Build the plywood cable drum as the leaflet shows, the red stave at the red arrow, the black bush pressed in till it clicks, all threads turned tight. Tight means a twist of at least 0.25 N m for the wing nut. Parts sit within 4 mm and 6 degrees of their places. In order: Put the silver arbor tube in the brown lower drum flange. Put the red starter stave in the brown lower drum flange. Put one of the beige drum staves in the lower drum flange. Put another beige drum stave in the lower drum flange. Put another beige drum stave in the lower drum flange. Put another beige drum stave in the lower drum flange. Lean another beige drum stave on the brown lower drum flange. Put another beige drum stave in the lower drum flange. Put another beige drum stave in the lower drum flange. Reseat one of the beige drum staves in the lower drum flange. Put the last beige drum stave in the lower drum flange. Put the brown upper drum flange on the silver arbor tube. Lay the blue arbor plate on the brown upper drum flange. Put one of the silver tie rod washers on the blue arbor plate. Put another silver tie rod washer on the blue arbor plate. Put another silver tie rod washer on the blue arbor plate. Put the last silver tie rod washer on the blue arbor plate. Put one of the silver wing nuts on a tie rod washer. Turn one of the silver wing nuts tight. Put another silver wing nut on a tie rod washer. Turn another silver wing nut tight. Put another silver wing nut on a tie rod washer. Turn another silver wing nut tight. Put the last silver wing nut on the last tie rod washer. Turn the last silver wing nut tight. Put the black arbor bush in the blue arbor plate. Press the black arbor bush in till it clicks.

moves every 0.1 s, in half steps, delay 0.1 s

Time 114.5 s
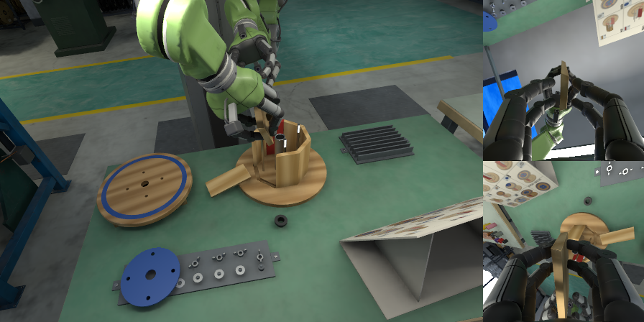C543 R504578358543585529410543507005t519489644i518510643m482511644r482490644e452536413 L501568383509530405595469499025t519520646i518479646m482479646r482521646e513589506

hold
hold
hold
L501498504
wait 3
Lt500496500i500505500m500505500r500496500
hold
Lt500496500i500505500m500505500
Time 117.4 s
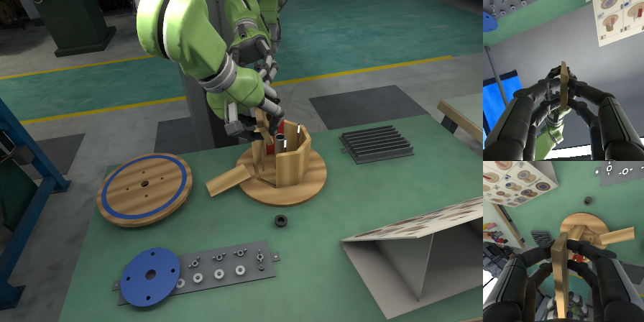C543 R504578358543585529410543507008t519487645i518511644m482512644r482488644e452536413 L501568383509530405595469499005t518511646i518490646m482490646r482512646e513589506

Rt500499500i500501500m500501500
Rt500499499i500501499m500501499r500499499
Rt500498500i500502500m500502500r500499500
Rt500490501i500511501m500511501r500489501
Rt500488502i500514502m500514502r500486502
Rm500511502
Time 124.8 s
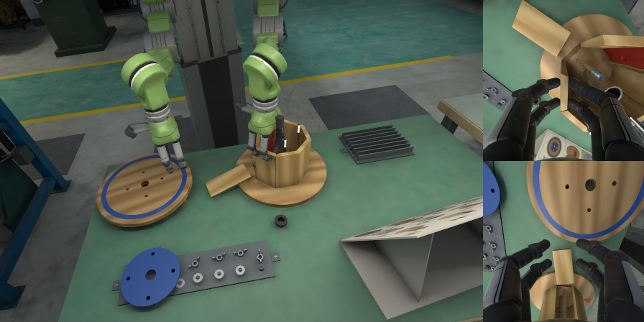C543 R442624388500600500469500595040t518472646i518528646m482528646r482472647e431574464 L506627394499600501560500580010t518514647i518487647m482488646r482515647e513572470

Lt500502499i500498499m500498499r500502499
Lt500501500i500497500m500498500
Lt500501500m500498500r500501500
hold
Lm500498500
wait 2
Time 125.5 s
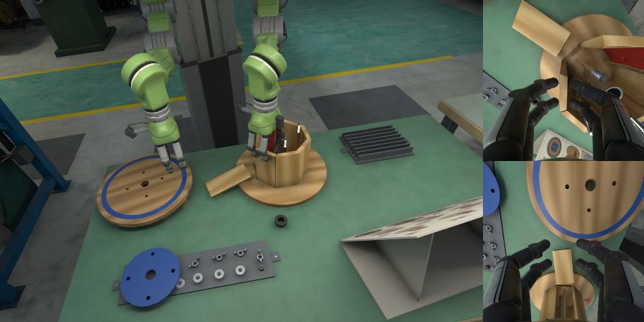C543 R442624388500600500469500595040t518472646i518528646m482528646r482472647e431574464 L506627394499600501560500580016t518516646i518484647m482484646r482517647e513572470

hold
R515508506502498499500t500494500i500506500m500506500r500494500 L501480502
R530520510t500489500i500511500m500512500r500488500 L501460502
R546534515507496500500t500484500i500516500m500516500r500484500 L504444502
R560544520514494499500t500484500i500516500m500516500r500484500 L510438500
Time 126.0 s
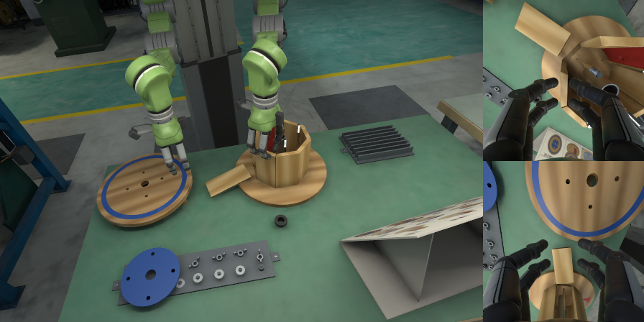C543 R446627389500600501468499595055t518464646i518535647m482535646r482465647e432576463 L506622393499600501560500580016t518516646i518484647m482484646r482517647e513570469

R571552521519492498500 L532440499
R576554520520494497500t500495500i500506500 L554448499
R570550520519494496500 L580458500500500500500
R558542517515494496500 L593466500499500498500
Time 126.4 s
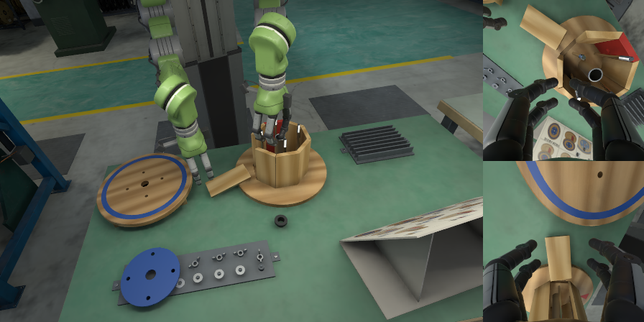C543 R460638393501599516463486592081t518451647i518548647m482548646r482452647e437578456 L513610393499600501560500580016t518516646i518484647m482484646r482517647e517564467

R545532513 L590474502e535474493
R533520510503498498500 L578480504
R517510510 L559484505
R508504507 L541490504
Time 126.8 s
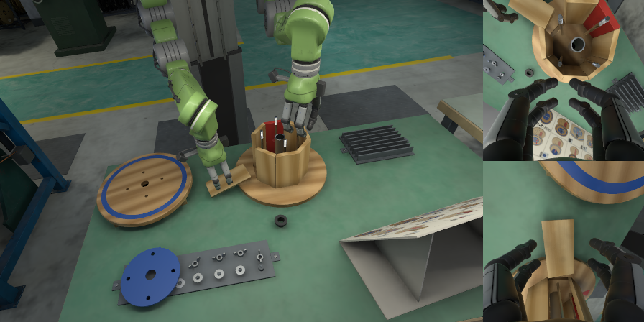C543 R469645395501598522461480590081t518451647i518548647m482548646r482452647e440578454 L531605392499600500560501580016t518516646i518484647m482484646r482517647e524561467

R502500503 L524492502
L511496502
L504498502
L501498502
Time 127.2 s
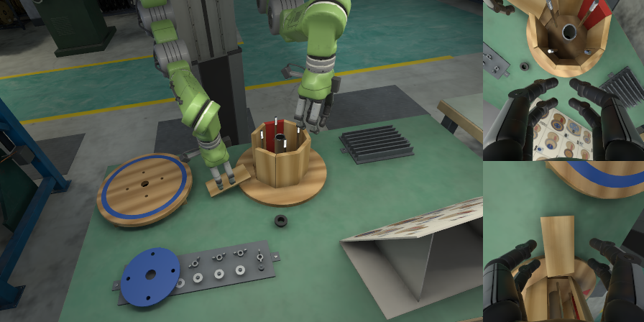C543 R470645396502598522460481590081t518451647i518548647m482548646r482452647e440579454 L536604392499600500560500580016t518516646i518484647m482484646r482517647e526560467

hold
hold
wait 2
R500520503498500497500
R501540504496500495500
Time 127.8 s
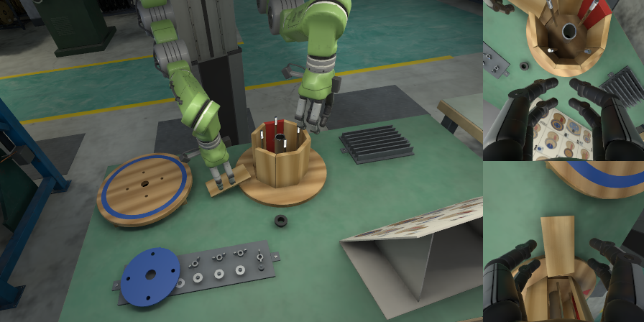C543 R470647396503598521460482590081t518451647i518548647m482548646r482452647e440579454 L536604392499600500560500580016t518516646i518484647m482484646r482517647e526560467

R499546506496500495500
R500538503
R500536503
R500530503499500498500
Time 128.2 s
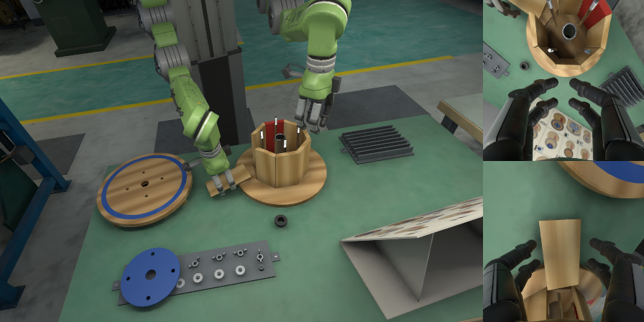C543 R470656396505598520460483590081t518451647i518548647m482548646r482452647e439583455 L536604392499600500560500580016t518516646i518484647m482484646r482517647e526560467

R500516503
hold
hold
Rt500504500i500497500m500497500r500502500
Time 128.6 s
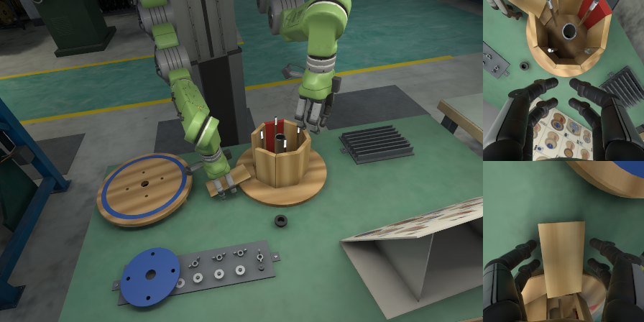C543 R470658396505598519460484590081t518451647i518548647m482548646r482452647e439584455 L536604392499600500560500580016t518516646i518484647m482484646r482517647e526560467

Rt500510500i500492500m500491500r500508500
R501500502t500513500i500488500m500488500r500511500
Rt500510500i500489500m500490500r500511500
Rt500501500i500494500r500505500
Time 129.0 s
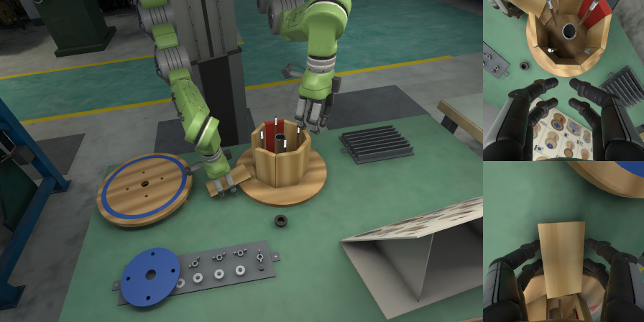C543 R470658396505598520460484590062t518462647i518539647m482540646r482461647e439584455 L536604392499600500560500580016t518516646i518484647m482484646r482517647e526560467

Rt500505499i500490499m500489499r500509499
R500500503t500510498i500484497m500483497r500515497
hold
Ri500487498
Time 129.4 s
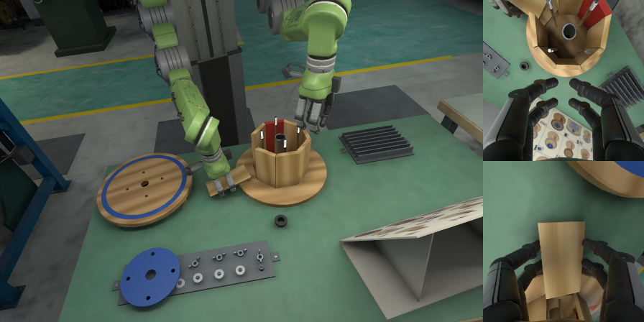C543 R470658396505598519460484590054t518464646i518534646m482535645r482464646e439583455 L536604392499600500560500580016t518516646i518484647m482484646r482517647e526560467

Rm500488499
Rt500506499i500491498m500491500r500511498
Rt500505500i500492499m500492500r500510499
Rt500504500i500493499m500493500r500509499
Ri500494499m500494500r500508499
Rt500503499i500495499m500495500r500507499
Rt500504499i500493499m500493500r500508499
Rt500506499i500490498m500490499r500511498
R499504506t500507499r500512498
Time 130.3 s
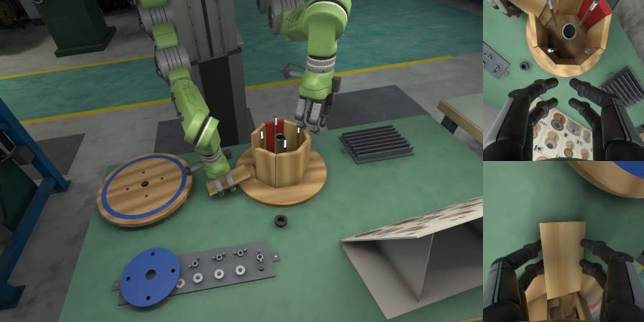C543 R470657396506598520460484590053t518465646i518534646m482534645r482465646e439583454 L536604392499600500560500580016t518516646i518484647m482484646r482517647e526560467

Ri500489498
R498502507
R497502510
R497500510
R497500510
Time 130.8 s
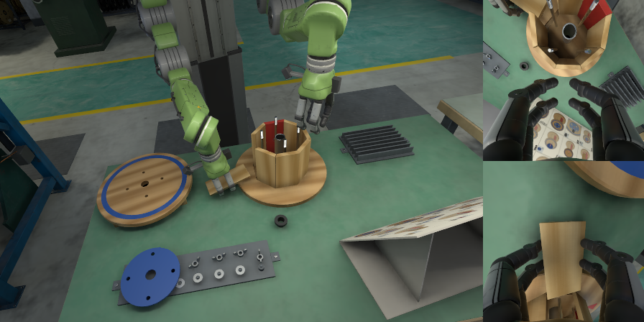C543 R470657397506598520460484590053t518465646i518534646m482534645r482465646e439584456 L536604392499600500560500580016t518516646i518484647m482484646r482517647e526560467

R497498510
R497498510
R496496508
R498494507m500489499
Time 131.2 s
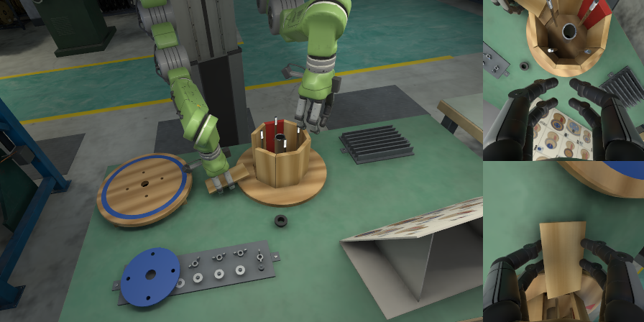C543 R469657398505598520460484590053t518465646i518534646m482534645r482465646e438584457 L536604392499600500560500580016t518516646i518484647m482484646r482517647e526560467

R498494507
R499494508
R498492507
R498492507
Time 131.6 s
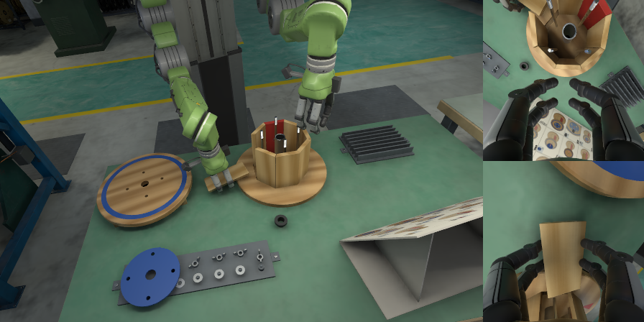C543 R468656399505598520460484590053t518465646i518534646m482534646r482465646e438584459 L536604392499600500560500580016t518516646i518484647m482484646r482517647e526560467

R498492507
R499492506
R500492503
R500494503
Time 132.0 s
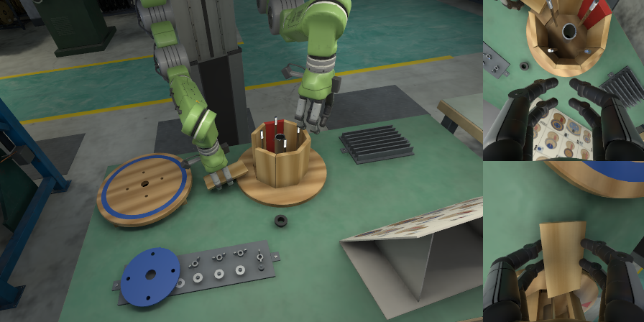C543 R468655400505598519460484590053t518465646i518534646m482534646r482465646e437584459 L536604392499600500560500580016t518516646i518484647m482484646r482517647e526560467

hold
hold
R498500504496502498500
R498502504491502494500
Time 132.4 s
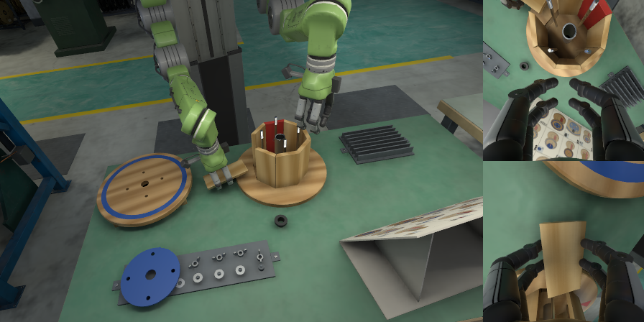C543 R468655400506598519460485591053t518465646i518534646m482534646r482465646e437584460 L536604392499600500560500580016t518516646i518484647m482484646r482517647e526560467

R498502507488502494500
R498502507488502494500
R496502505488502494500
R498502504487502492500
